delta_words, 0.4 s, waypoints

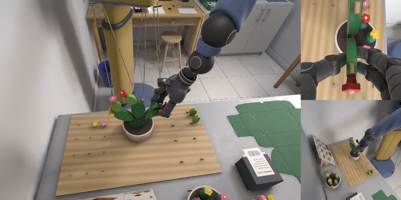R 52 533 424, -44 90 0, -10 -5 99, 10, tips 0 -16 176, 15 16 178, -15 17 177. Base. Camera 740, 3 75 66, 100 -4 0

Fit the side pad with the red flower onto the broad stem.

R left 8 down 7 tipnear 1 ccw 1 close 10t500519491i500483493m500485494
